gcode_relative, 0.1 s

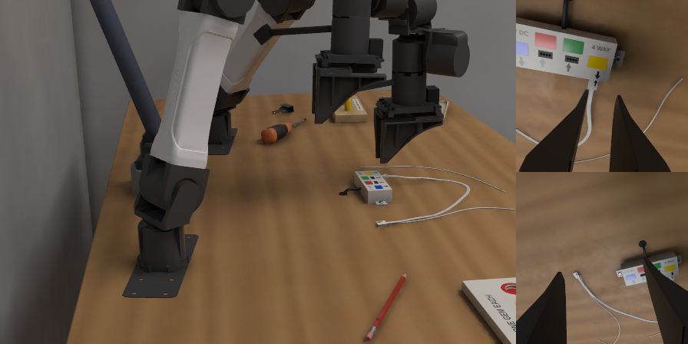R 268 -81 157, -4 -6 -100, -6 100 -5, 75. L 378 36 52, 1 1 -100, -17 99 1, 26. Camera 266 -1251 446, -7 95 -31, 100 7 -2

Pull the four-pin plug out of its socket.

T2 G91 G1 X0.0 Y-1.1 Z-0.1 A-0.1 B-0.1 C0.2 S26.4
